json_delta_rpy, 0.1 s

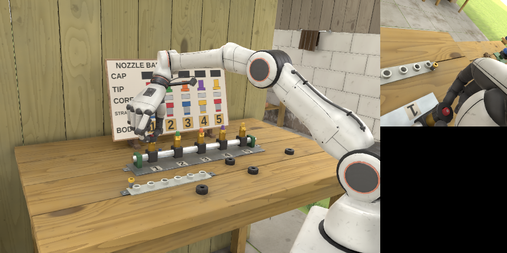R 718 -28 91, 0 3 -100, -7 100 3, 16, tips 23 40 154, 25 91 156, 9 62 102, -14 57 91, -30 56 82. Base. Camera 77 825 467, 48 -83 -29, -86 -51 5

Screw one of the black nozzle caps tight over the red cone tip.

{"arm": {"position": {"x": -0.1, "y": -0.6, "z": 0.2}, "rotation": {"roll": 0.0, "pitch": -0.2, "yaw": -7.8}, "grip": 0.00, "index": {"index_x": 0.1, "index_y": -1.0, "index_z": 0.2}, "middle": {"middle_x": 0.0, "middle_y": 0.0, "middle_z": -1.6}, "ring": {"ring_x": -0.5, "ring_y": -0.1, "ring_z": -1.7}, "little": {"little_x": 0.2, "little_y": 0.5, "little_z": -1.6}}}
